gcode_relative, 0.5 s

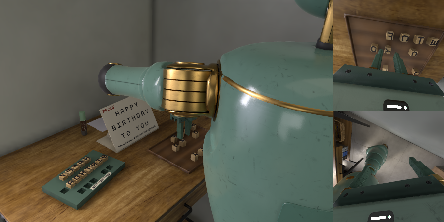R 272 -309 317, 0 0 -100, 0 -100 0, 110. L 438 240 58, 0 0 -100, 75 -66 0, 31. Base. Camera -517 249 643, 89 6 -46, 8 -100 3

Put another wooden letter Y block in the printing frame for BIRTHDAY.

T2 G91 G1 X-0.4 Y0.5 Z-4.1
